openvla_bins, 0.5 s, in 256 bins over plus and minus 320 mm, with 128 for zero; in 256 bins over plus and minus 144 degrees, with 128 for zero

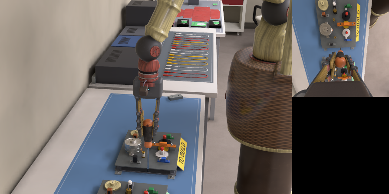R 7 107 1402, -1 93 36, 99 6 -13, 32. Base. Camera 847, 0 -91 -41

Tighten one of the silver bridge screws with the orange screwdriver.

128 128 126 129 128 128 39 128 128 128
